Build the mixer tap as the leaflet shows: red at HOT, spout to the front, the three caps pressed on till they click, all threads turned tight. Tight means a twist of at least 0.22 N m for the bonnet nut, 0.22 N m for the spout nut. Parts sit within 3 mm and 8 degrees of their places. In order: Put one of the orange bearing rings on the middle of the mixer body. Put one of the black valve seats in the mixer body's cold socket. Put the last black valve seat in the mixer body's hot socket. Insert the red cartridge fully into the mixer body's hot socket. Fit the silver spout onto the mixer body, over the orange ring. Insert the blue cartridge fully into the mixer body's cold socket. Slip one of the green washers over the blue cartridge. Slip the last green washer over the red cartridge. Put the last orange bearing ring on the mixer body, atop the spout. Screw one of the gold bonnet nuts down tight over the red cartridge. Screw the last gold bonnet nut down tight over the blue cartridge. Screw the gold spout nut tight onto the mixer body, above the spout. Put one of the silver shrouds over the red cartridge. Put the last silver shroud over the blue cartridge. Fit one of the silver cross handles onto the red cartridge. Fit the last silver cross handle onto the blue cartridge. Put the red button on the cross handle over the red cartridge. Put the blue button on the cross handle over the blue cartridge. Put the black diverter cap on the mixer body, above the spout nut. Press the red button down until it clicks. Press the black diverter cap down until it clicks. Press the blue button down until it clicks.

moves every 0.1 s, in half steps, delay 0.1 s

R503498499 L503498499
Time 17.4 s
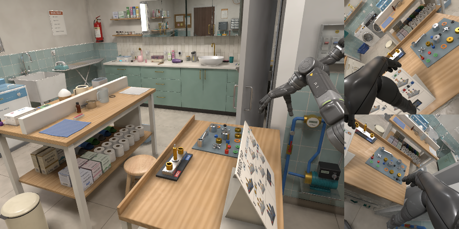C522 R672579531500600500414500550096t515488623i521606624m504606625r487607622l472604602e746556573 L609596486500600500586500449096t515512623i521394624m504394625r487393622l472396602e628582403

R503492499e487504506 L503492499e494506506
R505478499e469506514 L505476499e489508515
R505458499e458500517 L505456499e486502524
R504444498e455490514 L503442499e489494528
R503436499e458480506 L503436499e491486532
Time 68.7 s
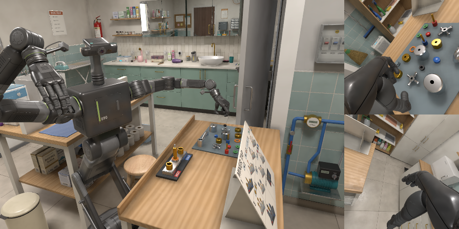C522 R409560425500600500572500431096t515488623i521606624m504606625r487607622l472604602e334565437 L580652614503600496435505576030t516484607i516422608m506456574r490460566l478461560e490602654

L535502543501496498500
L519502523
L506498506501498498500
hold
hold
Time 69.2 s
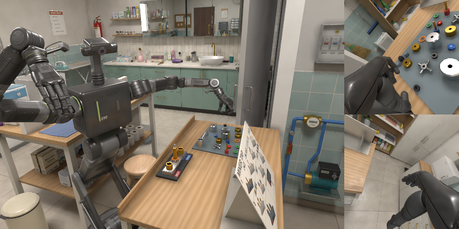C522 R409560425500600500572500431096t515488623i521606624m504606625r487607622l472604602e334565437 L585652620504600496433505574030t516484607i516422608m506456574r490460566l478461560e493601652

L498498499500500500500
hold
hold
Lt500501501i500499502m500500501
Lt501505508i501493510m499499512
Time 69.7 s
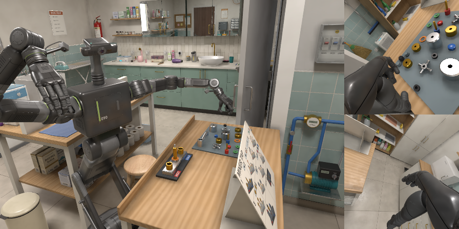C522 R409560425500600500572500431096t515488623i521606624m504606625r487607622l472604602e334565437 L585652620504600496433506574031t516484607i516421610m506456575r490460566l478461560e493601652

Lt503513515i502483516m499487534
Lt499522515i505477513m499456547
Lt499522508i506485506m501443537
Li503492500m501454516
Lt499507499i503497499m501475501
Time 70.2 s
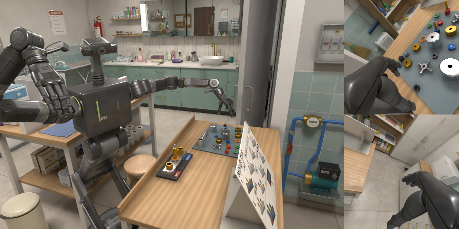C522 R409560425500600500572500431096t515488623i521606624m504606625r487607622l472604602e334565437 L585652620504600496433506574095t516510624i521397625m506403626r490460566l478461560e493601652

hold
hold
Li501499500
L499500497t500495501i501510501m500507500
L499506497t500489501i500516501m500513500
L500510496t500488501i500514500m500513500
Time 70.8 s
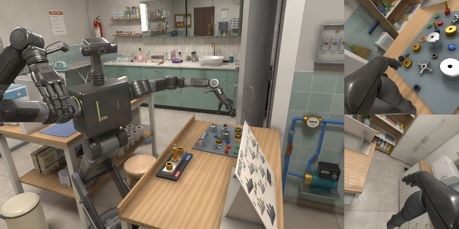C522 R409560425500600500572500431096t515488623i521606624m504606625r487607622l472604602e334565437 L585653620504600496433506574090t515507624i524404625m506401625r490460566l478461560e493601652

L502510497t500487500i500512500m500513500
L502510497t500487500i500512500m500513500
L499510497t500487500i500513500m500512500
L499510497t500487500i500512500m500512500
L499510497t500489500i500505500m500512500
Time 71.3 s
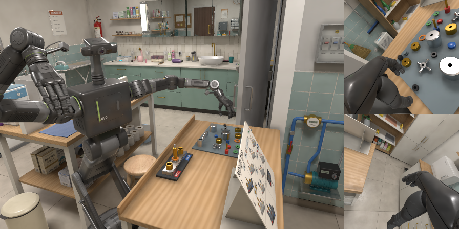C522 R409560425500600500572500431096t515488623i521606624m504606625r487607622l472604602e334565437 L585655620504600496433506574053t515489624i524422625m506419625r490460566l478461560e493601652

L499510497t500490500i500504500m500504500
L499510497t500498500i500503500m500504500
L499510497t500497500
L499510497t500499500i500501500m500502500
L499510497t500493499i500502500m500503500r500500498l501500498
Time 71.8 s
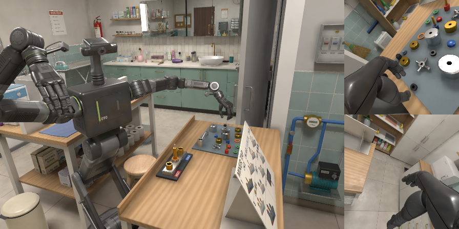C522 R409560425500600500572500431096t515488623i521606624m504606625r487607622l472604602e334565437 L585659620504600496433505574035t515479624i524429625m506429625r490460566l478461560e494601651

L500510496t500499500i500499500m500499500r501500500l501500500
L502510497t500496500i500502500m500502500r500500499l501500499
L500510496t500502500i500499500m500499500r500500501l500500501
L499510497
L499510497t500502500i500499500
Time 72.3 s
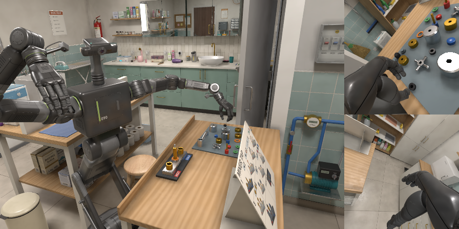C522 R409560425500600500572500431096t515488623i521606624m504606625r487607622l472604602e334565437 L585661620504600496433505574032t515476624i524429625m506429625r490460566l479461559e494600651

L501510498
L499510497499500502500
L499512497
L499510497
L499510497
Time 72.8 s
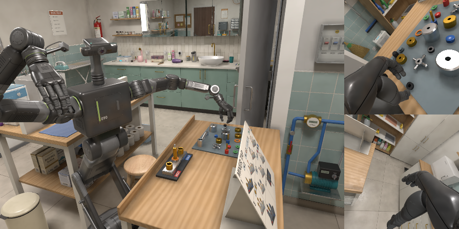C522 R409560425500600500572500431096t515488623i521606624m504606625r487607622l472604602e334565437 L585664620503600496433505574034t515477624i524429625m506429625r490460566l479461560e495600650

L499510497
L500510496
L499514497
L499518497
L501522498
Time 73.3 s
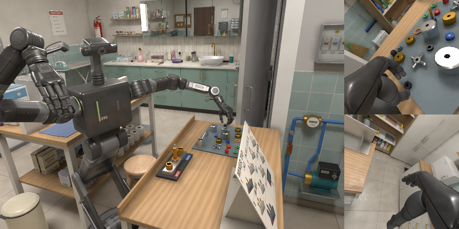C522 R409560425500600500572500431096t515488623i521606624m504606625r487607622l472604602e334565437 L585668619503600496433505574034t515477624i524429625m506429625r490460566l479461560e496600649

L499520497
L499512497
hold
hold
hold
